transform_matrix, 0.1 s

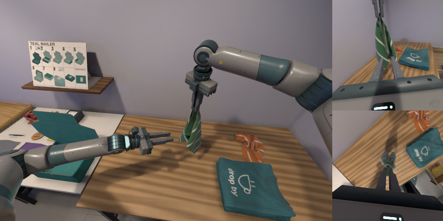R 646 -58 1271, 9 0 -100, -71 -70 -6, 10. L 567 56 1125, 49 -82 -29, -86 -52 0, 27. Base. Head 8 40. Camera 141 13 1666, 76 11 -65, 14 -99 0
right matrix: 0.697 -0.711 0.093 0.646 -0.713 -0.701 -0.005 -0.058 0.069 -0.063 -0.996 1.271; gripper: 0.010
left matrix: 0.153 -0.856 0.494 0.567 -0.248 -0.517 -0.820 0.056 0.957 0.003 -0.291 1.125; gripper: 0.027
base: 0.000 0.000 0.000
head: 0.141 0.697

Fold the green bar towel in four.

right matrix: 0.698 -0.710 0.094 0.645 -0.713 -0.701 -0.004 -0.057 0.069 -0.064 -0.996 1.271; gripper: 0.005
left matrix: 0.145 -0.874 0.464 0.582 -0.252 -0.486 -0.837 0.036 0.957 0.004 -0.291 1.124
base: 0.000 0.000 0.001
head: 0.138 0.699
